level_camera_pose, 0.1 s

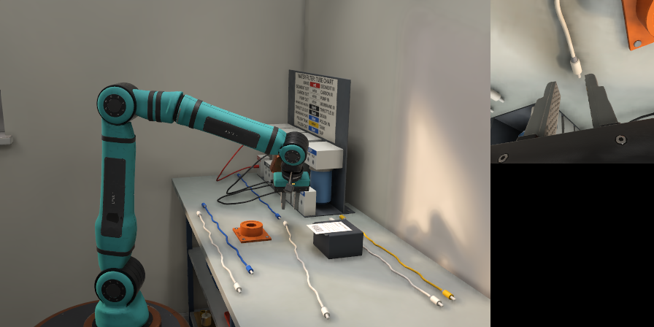R 146 530 1611, -1 93 37, -100 1 -5, 29. Camera 623, 0 24 97, 100 0 0
R537633653499593537400501495029

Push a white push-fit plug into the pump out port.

R536636656496593537401500489029
